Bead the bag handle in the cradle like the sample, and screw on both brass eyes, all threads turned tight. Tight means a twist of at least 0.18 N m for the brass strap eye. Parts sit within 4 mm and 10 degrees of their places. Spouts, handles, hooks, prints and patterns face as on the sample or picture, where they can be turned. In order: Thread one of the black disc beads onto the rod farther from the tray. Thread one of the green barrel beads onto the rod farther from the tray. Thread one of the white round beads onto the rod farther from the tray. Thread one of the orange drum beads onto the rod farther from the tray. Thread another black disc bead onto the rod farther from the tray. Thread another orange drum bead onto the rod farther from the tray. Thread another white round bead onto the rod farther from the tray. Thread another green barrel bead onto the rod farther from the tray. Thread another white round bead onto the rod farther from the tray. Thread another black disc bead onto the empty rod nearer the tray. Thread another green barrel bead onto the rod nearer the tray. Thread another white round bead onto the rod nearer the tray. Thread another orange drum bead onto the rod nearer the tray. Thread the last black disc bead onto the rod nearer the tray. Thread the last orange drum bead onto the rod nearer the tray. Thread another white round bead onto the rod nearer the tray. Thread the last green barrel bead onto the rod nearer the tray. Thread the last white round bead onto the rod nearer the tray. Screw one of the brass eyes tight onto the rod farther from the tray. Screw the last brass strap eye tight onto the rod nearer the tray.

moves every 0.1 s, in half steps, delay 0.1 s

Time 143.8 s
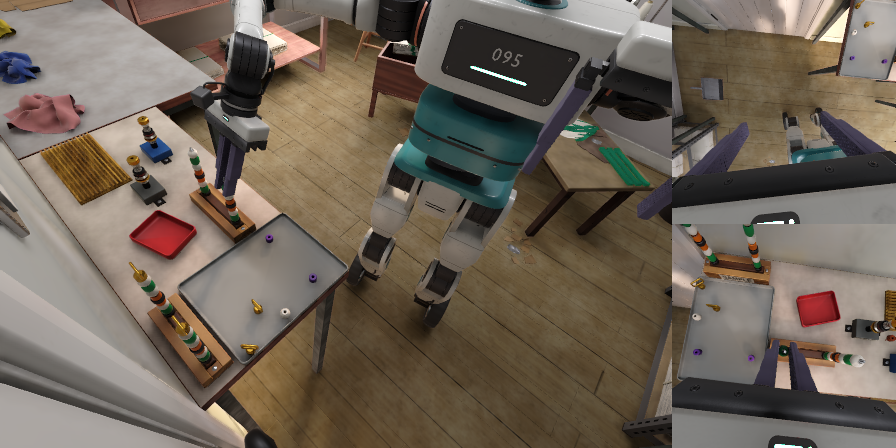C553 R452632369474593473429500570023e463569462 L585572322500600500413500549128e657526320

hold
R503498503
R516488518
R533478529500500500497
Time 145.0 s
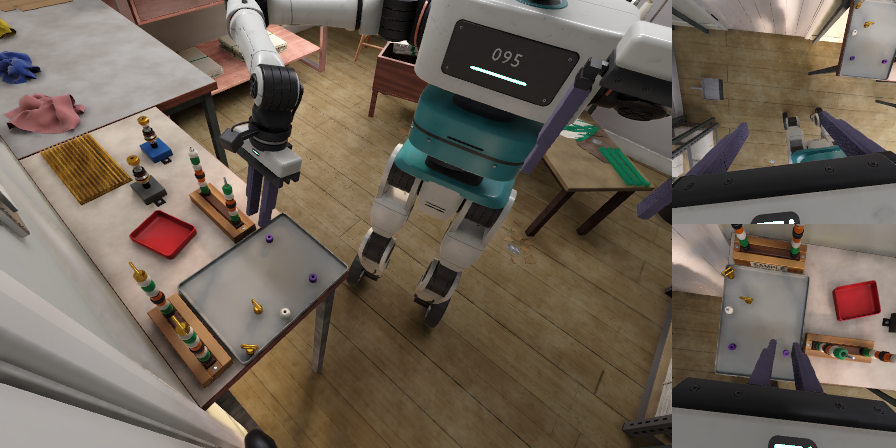C553 R473638349485598485428500569028e462571429 L585572322500600500413500549128e657526320

R538536413511500488500e533510392
R538538413511500488500
R538536413509500489500
R540534418509500489500
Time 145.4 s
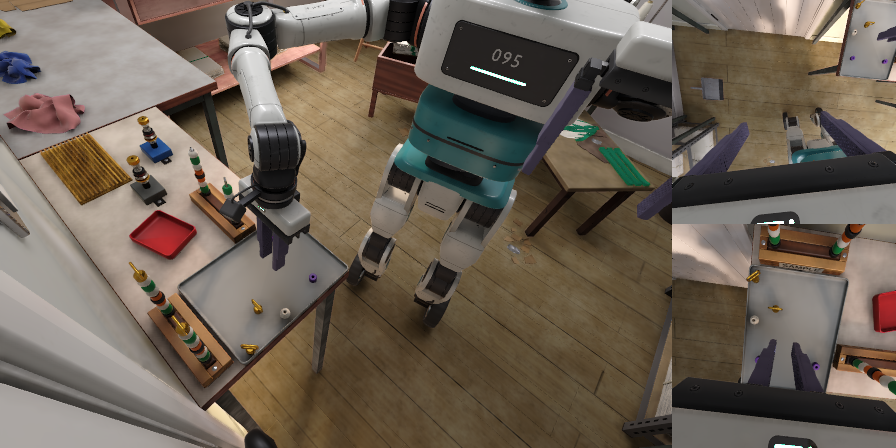C553 R482646330494600494428500570028e471574404 L585572322500600500413500549128e657526320

R530528434506500492500
R520520453505500496500
R507510475502500499500
hold
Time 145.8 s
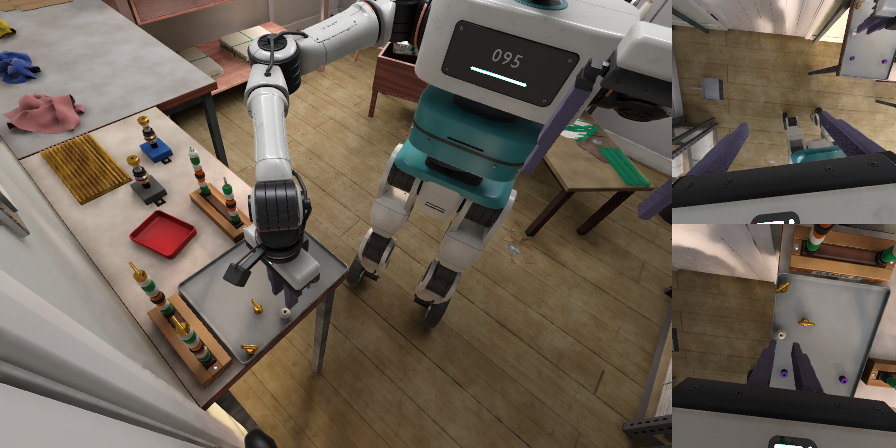C553 R488652317500600501428500570028e482577391 L585572322500600500413500549128e657526320

hold
hold
R500516500
R500534500
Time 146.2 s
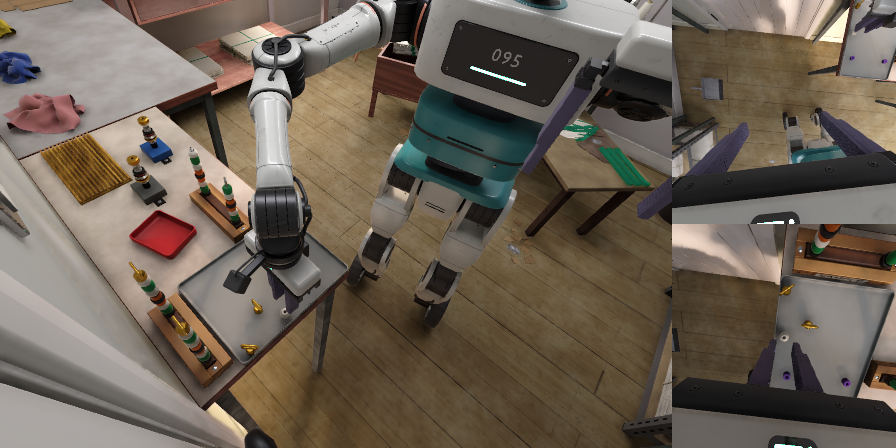C553 R488652317500600500428500570028e481577391 L585572322500600500413500549128e657526320

R500542500
R500540500
R500534500
R500528500
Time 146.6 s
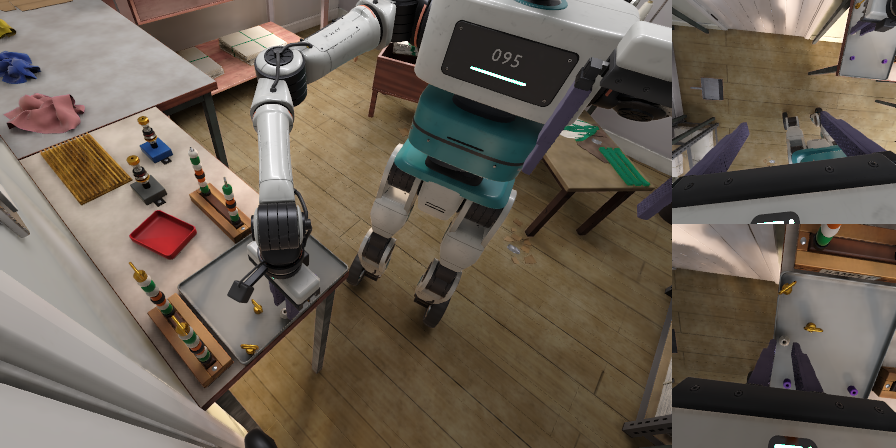C553 R488661317500600500428500570028e483582391 L585572322500600500413500549128e657526320

R500516500
hold
R500500500
R500500500500500500488
hold
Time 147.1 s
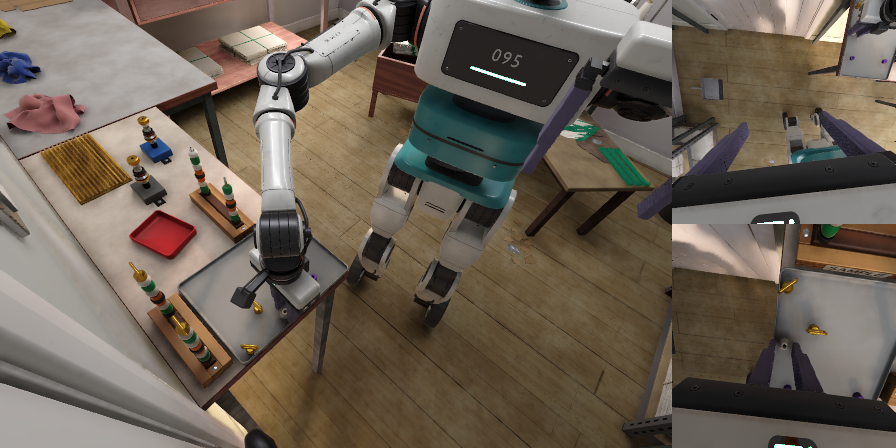C553 R488664317500600500428500570028e483583391 L585572322500600500413500549128e657526320

hold
hold
hold
hold
R497474503
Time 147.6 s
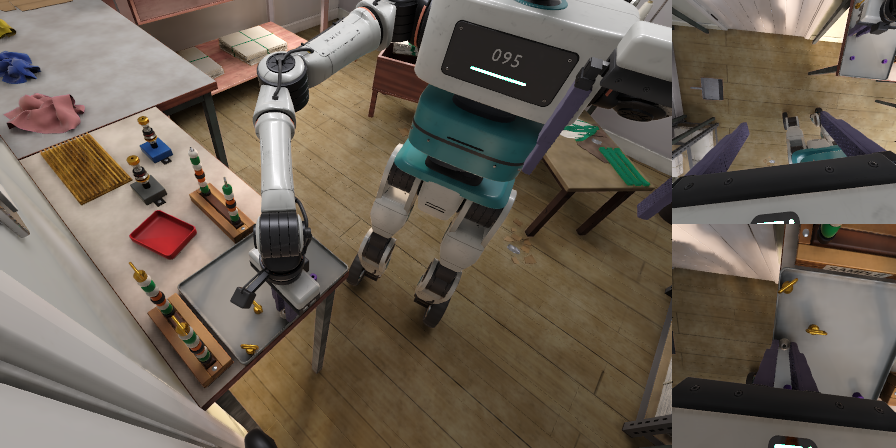C553 R488664317500600500428500570019e483583391 L585572322500600500413500549128e657526320

R494446511
R481434533
R468436557
R458440574
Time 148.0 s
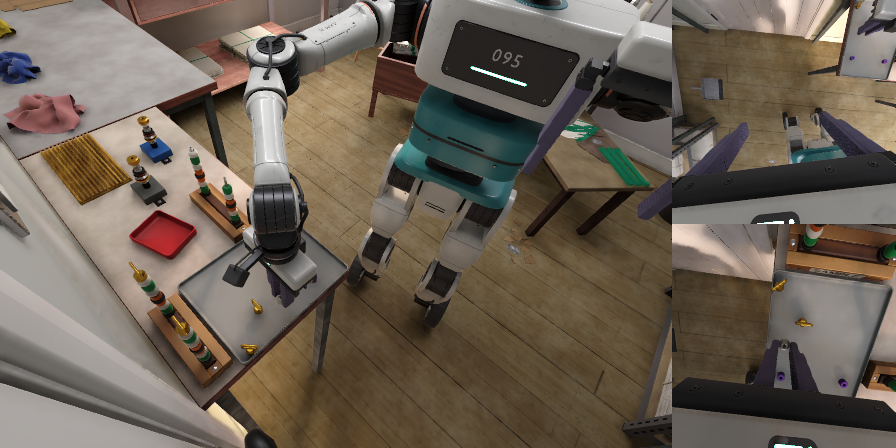C553 R484651324499600499428500570019e475576399 L585572322500600500413500549128e657526320

R456446581
R456450581
R455450579
R455450579
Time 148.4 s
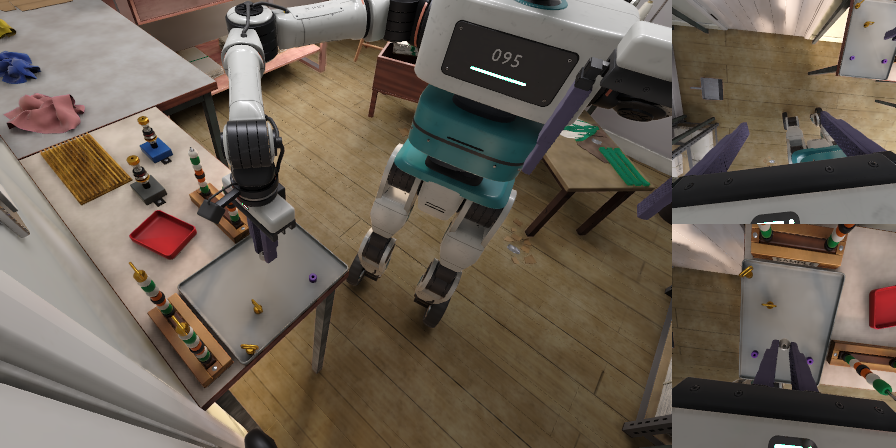C553 R474639342499600499428500570019e465571417 L585572322500600500413500549128e657526320

R456450581
R456450581
R455448579
R456450578
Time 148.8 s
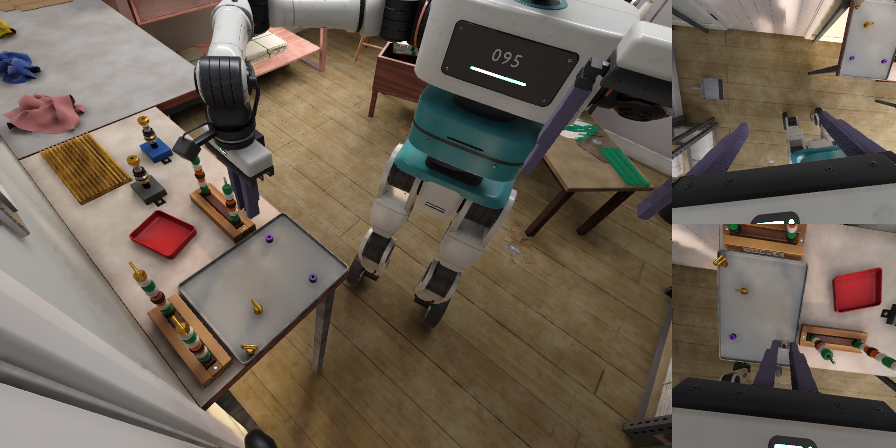C553 R464628360500600499428500570019e461567435 L585572322500600500413500549128e657526320

R458454574
R468462560
R476474542
R487488522
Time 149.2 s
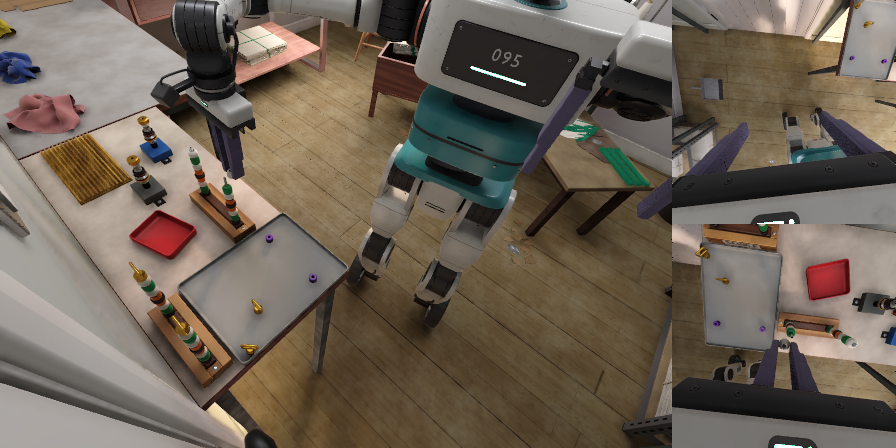C553 R457619373500600499428500570019e461565447 L585572322500600500413500549128e657526320

R497496505
hold
hold
R491504489e501490492
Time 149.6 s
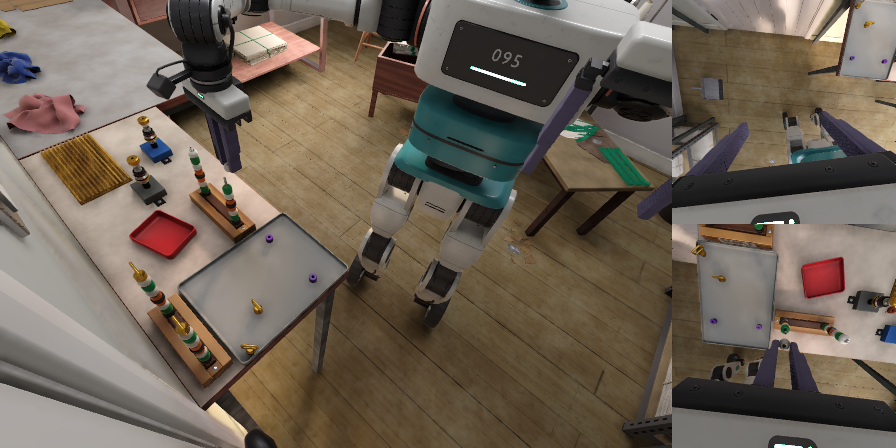C553 R457619374500600500428500570019e461565448 L585572322500600500413500549128e657526320

R481508482e500494484
R487510485
R495512494
R499516498
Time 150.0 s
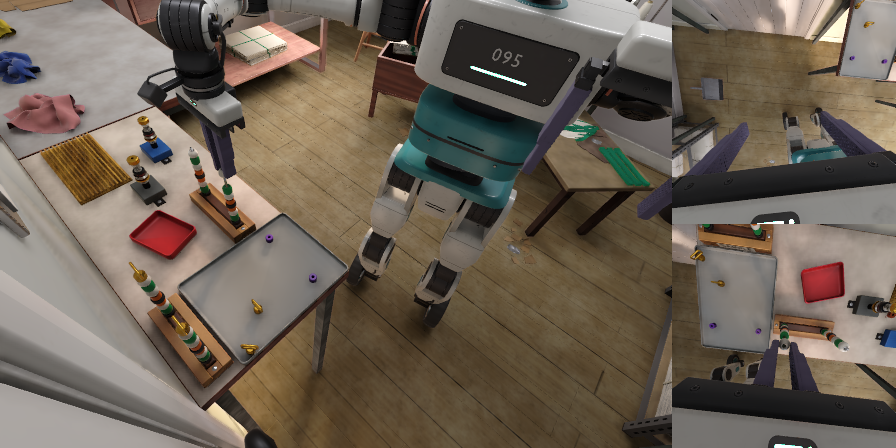C553 R454621371500600500428500570019e461565445 L585572322500600500413500549128e657526320

R500522500
R500528500
R500528500
R500518500
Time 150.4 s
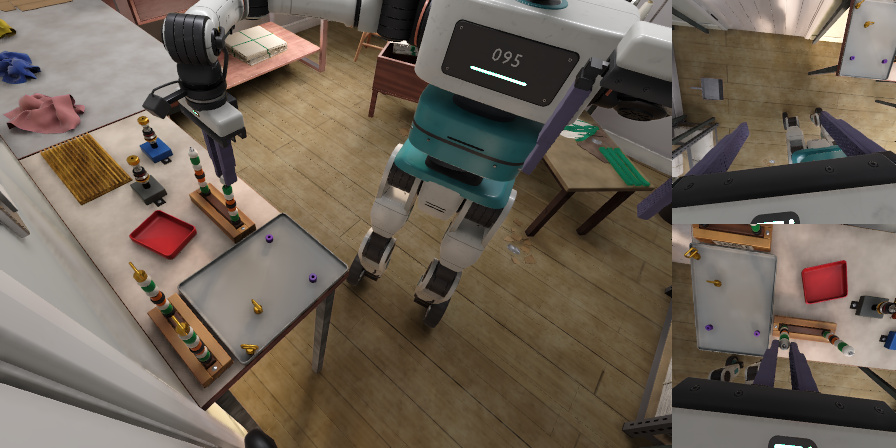C553 R454626371500600500428500570019e461566445 L585572322500600500413500549128e657526320

hold
hold
hold
R500500500500500500512
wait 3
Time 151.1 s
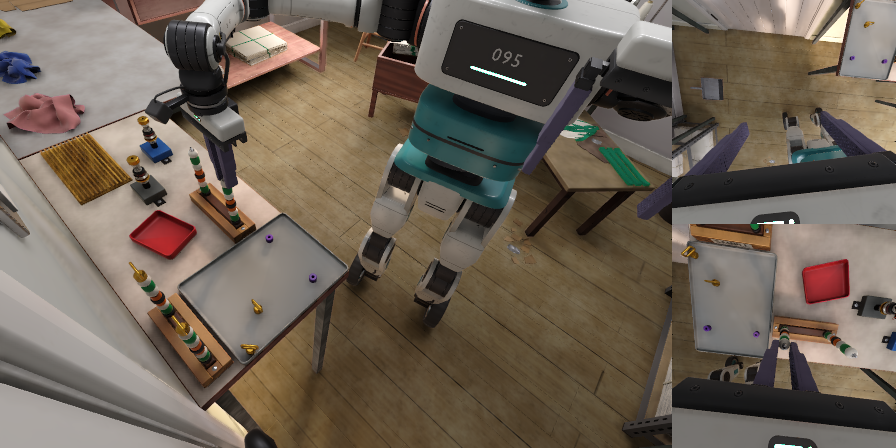C553 R454627371500600500428500570019e461567446 L585572322500600500413500549128e657526320

hold
hold
R503484503
R507458508
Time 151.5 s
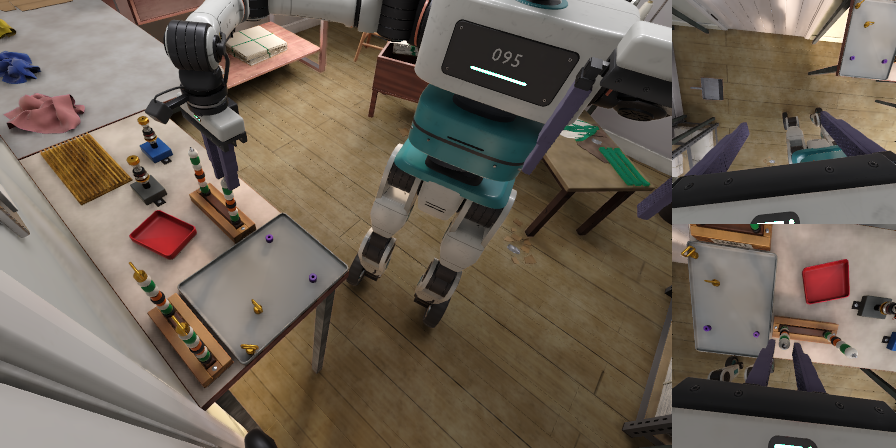C553 R454627371500600500428500570031e461566446 L585572322500600500413500549128e657526320

R515460487500486500491
R526494448500464500500
R531530420502444499500
R531550411502428499500
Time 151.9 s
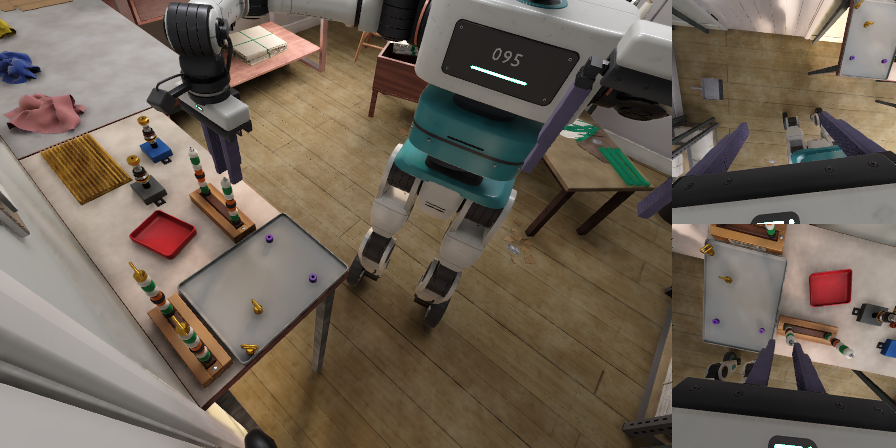C553 R458622364500600500417500555031e461566436 L585572323500600500413500549128e657526320

R529556411498422501500
R529558411497420500500
R527558410497420500500e525514417
R527558410498420501500
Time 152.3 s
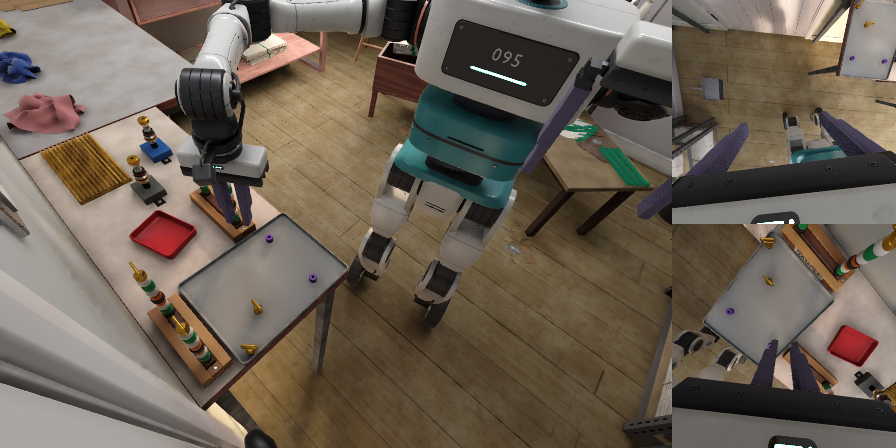C553 R465635345501600501400501499022e465570417 L585572322500600500413500549128e657526320

R527556410498420501500
R529556411497420500500
R524550421497430500500
R518540439498446501500
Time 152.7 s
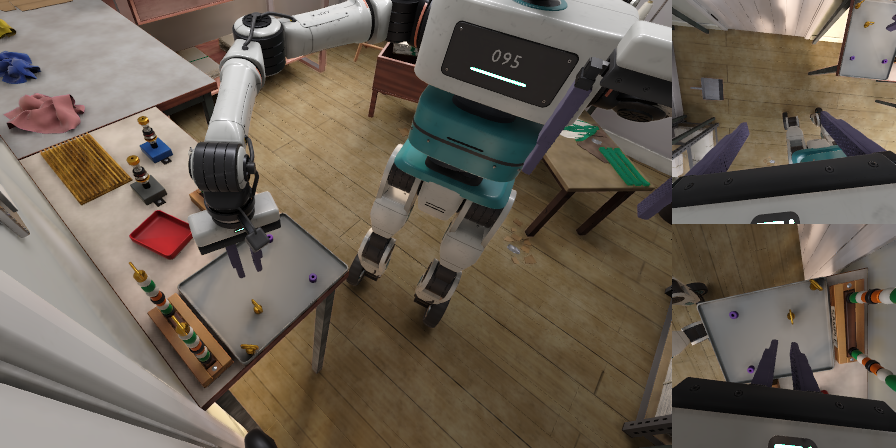C553 R471647325501600501419501442022e476575397 L585572322500600500413500549128e656526320

R510524462497466503500
R502510485
R500500497497498500500
hold
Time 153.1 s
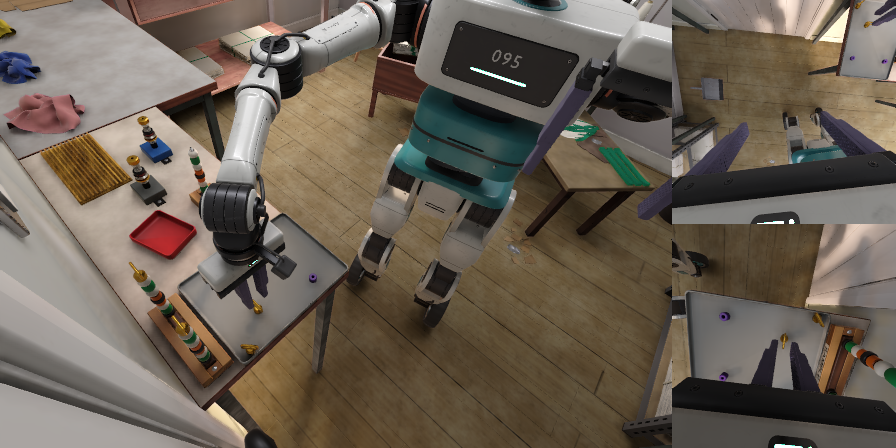C553 R473652318500600500433500426022e480576393 L585572322500600500413500549128e656526320

hold
R500524500
R500546500
R500550500
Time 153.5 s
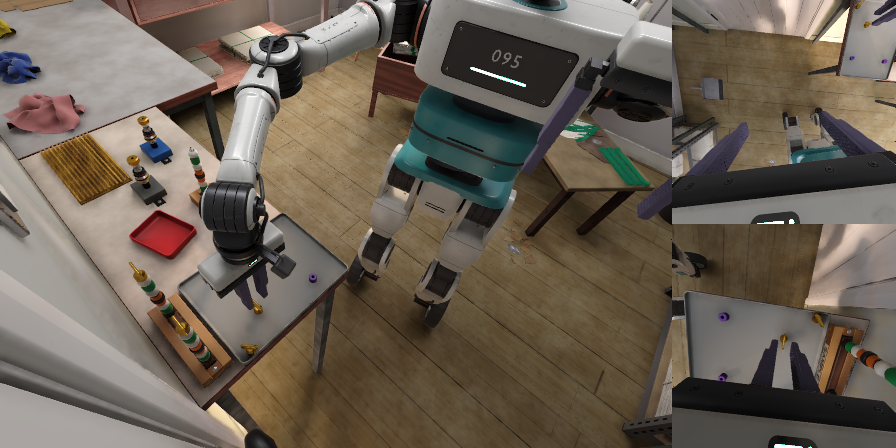C553 R473655318500600500432500426022e481579392 L585572322500600500413500549128e657527320

R499540498
R500522500
R500506500
R500500500
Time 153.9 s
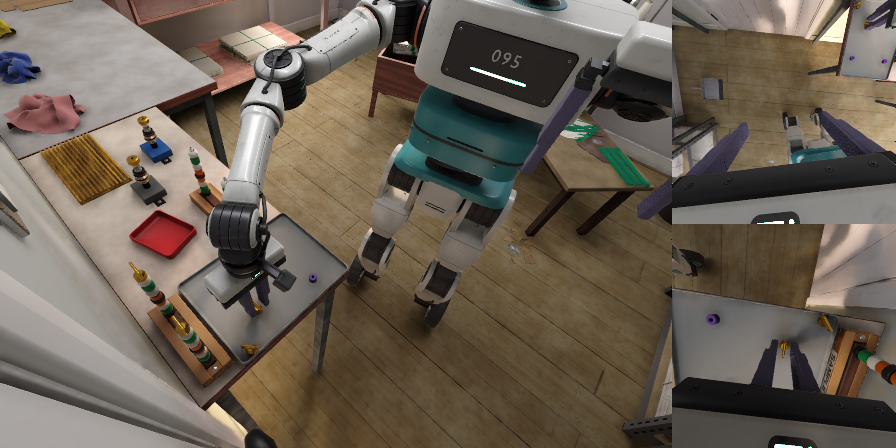C553 R473662318500600500432500426022e482582392 L585572322500600500413500549128e657526320

R500500500500500500478
hold
hold
hold
hold
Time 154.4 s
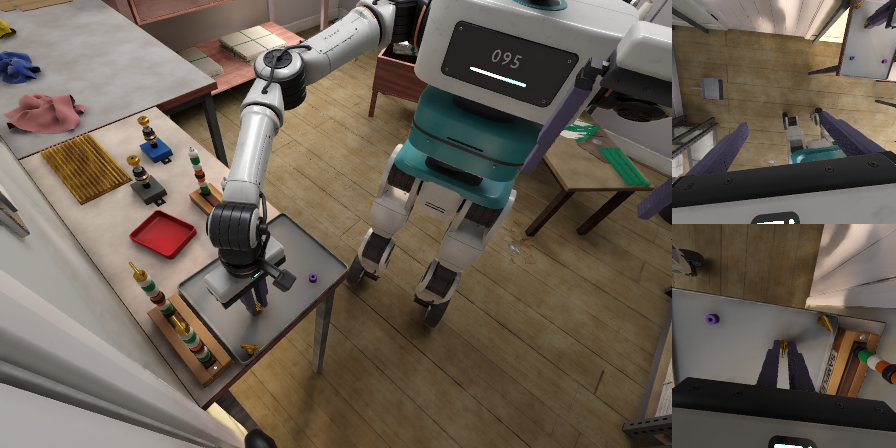C553 R473662318500600500432500426003e482582392 L585572322500600500413500549128e657526320

hold
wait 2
R498474501
R495448510
R479438534
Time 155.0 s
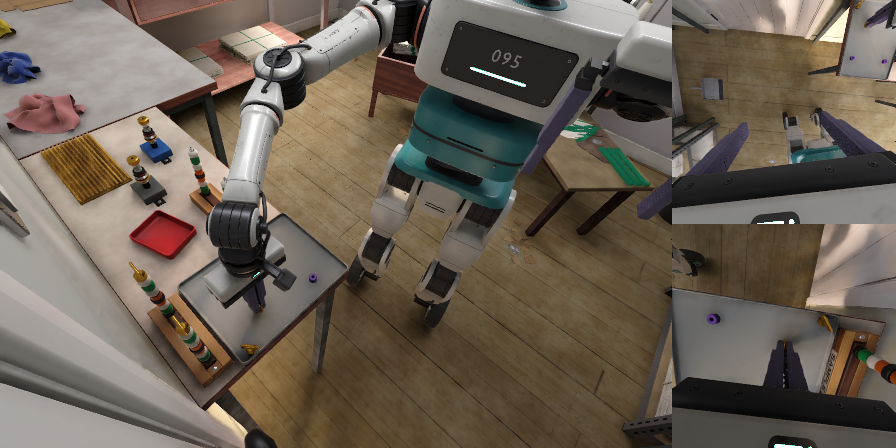C553 R473658318500600499432500426003e480579393 L585572322500600500413500549128e656526320

R465440557
R457446572502502499500
R454454578502504499500
R452458579
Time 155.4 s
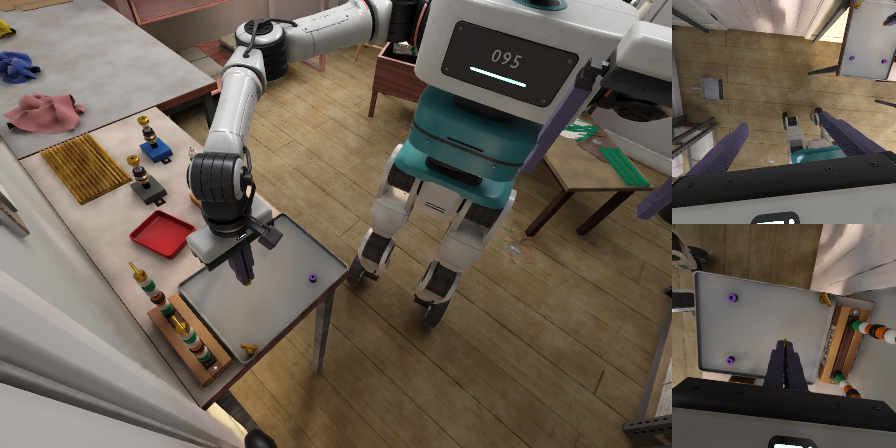C553 R465646331500600499432499427003e469573409 L585572322500600500413500549128e656527320

R453456580502502499500
R453456580502504499500
R452456579
R452456579503504500500
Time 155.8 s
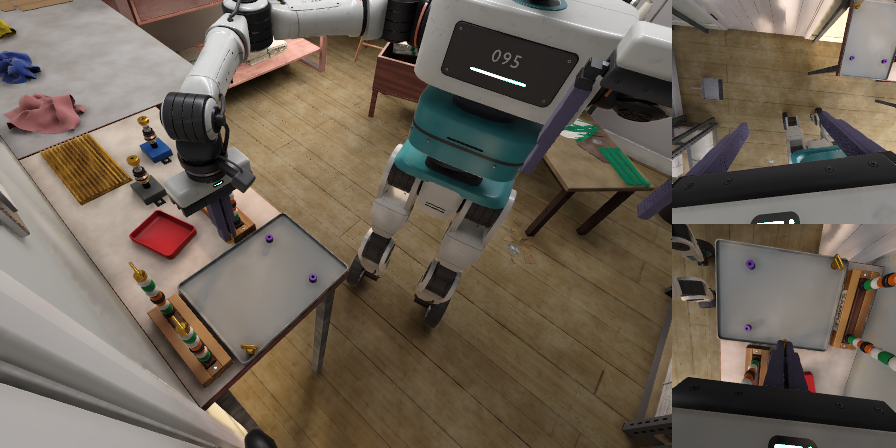C553 R454636349500600499430500429003e462569427 L585572322500600500413500549128e657527320

R454456578
R454456578500502500500
R452456579500504500500
R452458579
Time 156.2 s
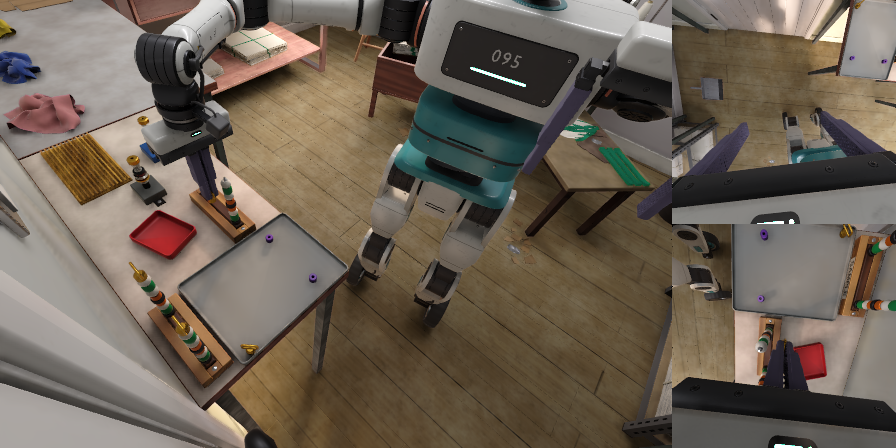C553 R444626367500600499428499430003e461566442 L585572322500600500413500549128e657527320

R452462579503502500500
R451470580503504500500
R452478579e506490553
R462490565500502500500
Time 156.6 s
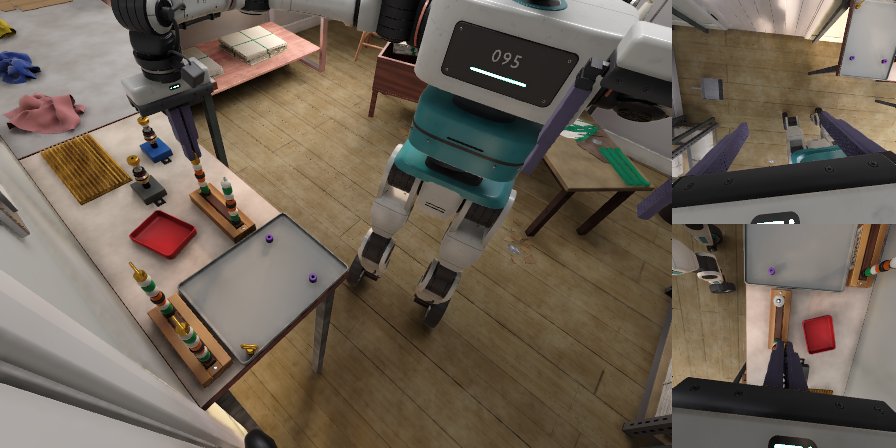C553 R433618385500600500426500432003e461565455 L585572322500600500413500549128e657526320

R473498545
R486502523
hold
hold
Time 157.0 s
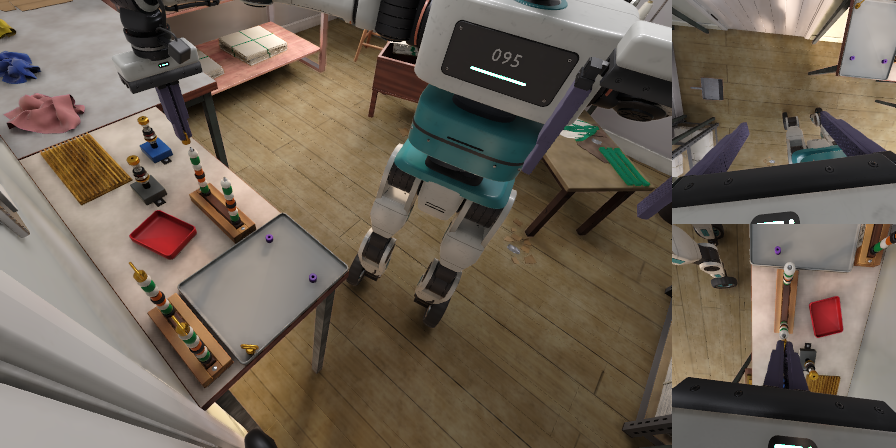C553 R429618393500600500426500433003e462565459 L585572322500600500413500549128e657526320

hold
hold
R508502491
R517506483
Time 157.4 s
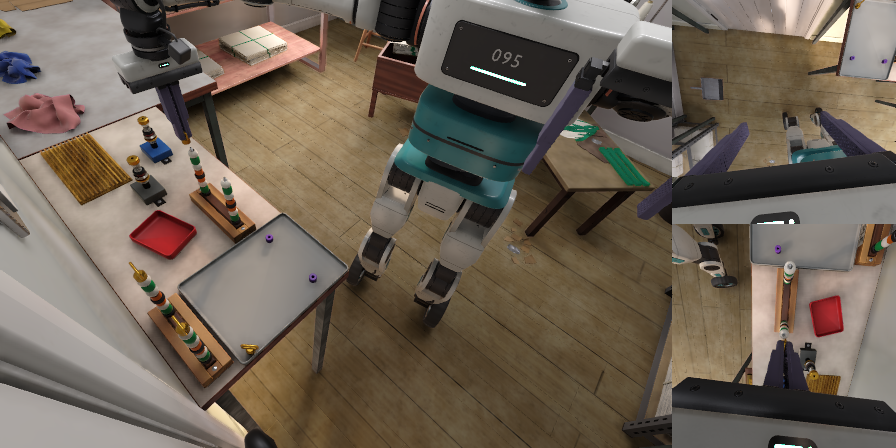C553 R429618393500600500426500433003e462565459 L585572322500600500413500549128e657526320

R515508487
R506508495
R500510500
R500508500
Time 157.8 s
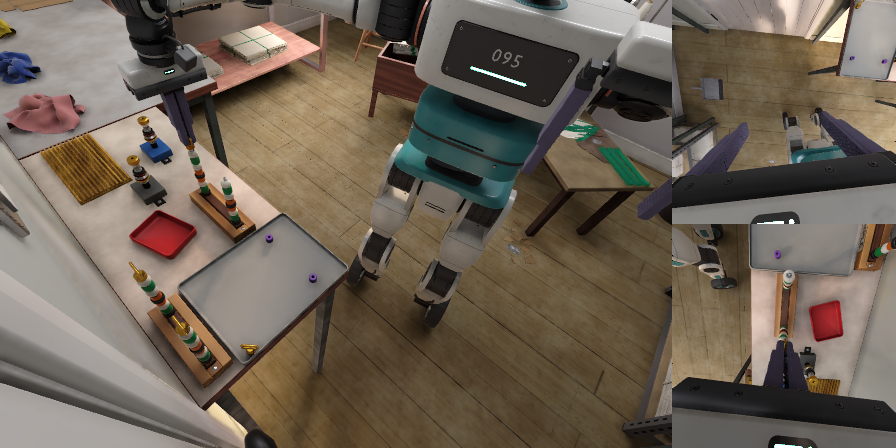C553 R431620391500600500426500433003e462565458 L585572322500600500413500549128e657526320

R500504500
hold
hold
R500502500500522500500
R500504500500560500500
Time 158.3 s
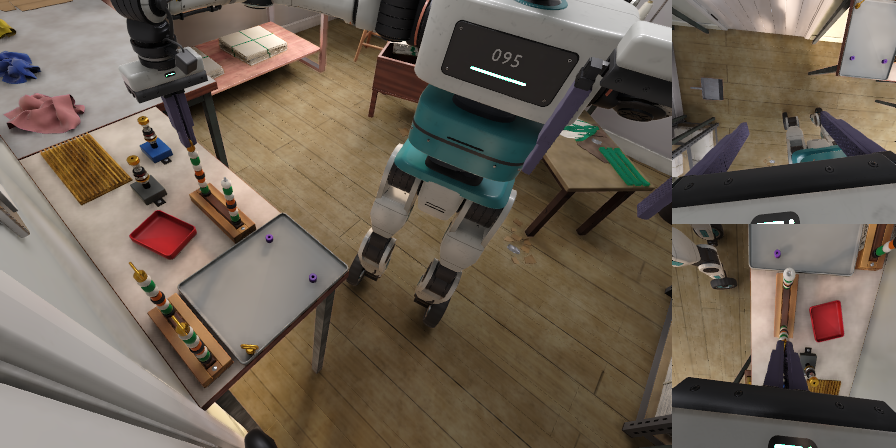C553 R431620391500600500425500434003e462565458 L585572322500600500413500549128e657526320

R498506501500584500500
R498508501500590500500
R498508501500592500500
R498508501500592500500
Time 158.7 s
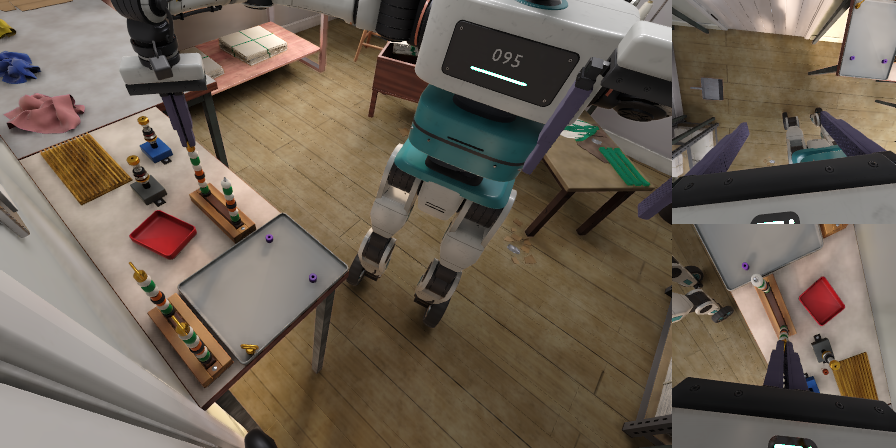C553 R431620391500600500400500490003e462566458 L585572322500600500413500549128e657526320

R498508501500592500500
R498508501500592500500
R498506501502592499500
R498506501502592499500
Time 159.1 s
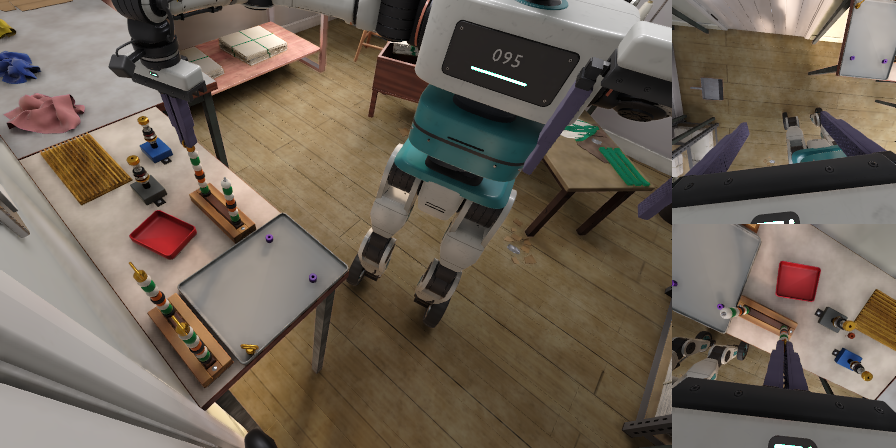C553 R431621391500600500418500557003e462566458 L585572322500600500413500549128e657526320

R498506501500592500500
R498506501500592500500
R498506501500594500500
R498506501502594499500
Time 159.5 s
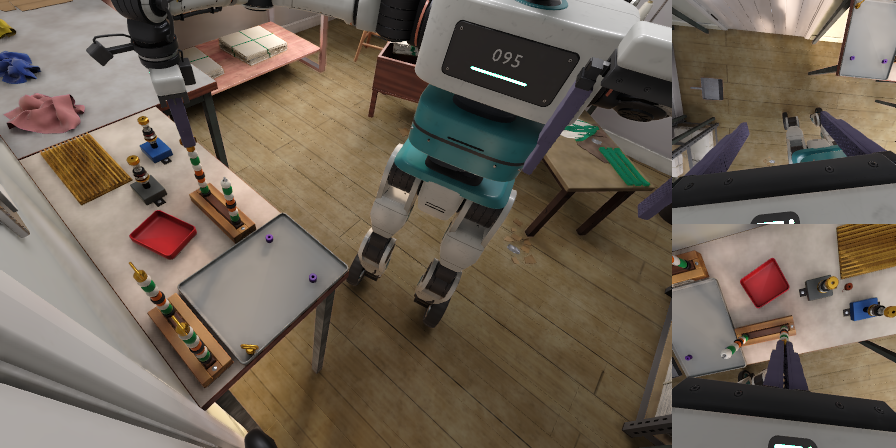C553 R431621391500600499474501596003e462567458 L585572322500600500413500549128e657526320

R498506501502592499500
R498506501500592500500
R500506500500592500500
R498506501500592500500
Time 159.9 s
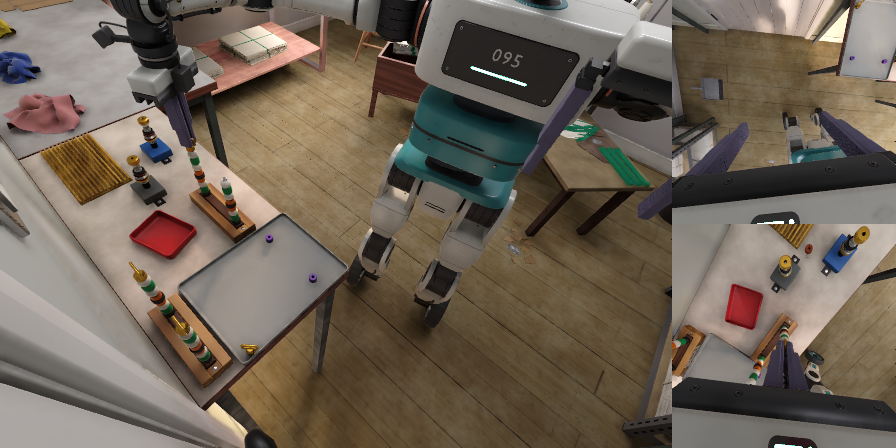C553 R431621391500600500542500591003e462567458 L585572322500600500413500549128e657526320

R498506501502592499500
R498506501500592500500
R498506501500592500500
R498504501500592500500
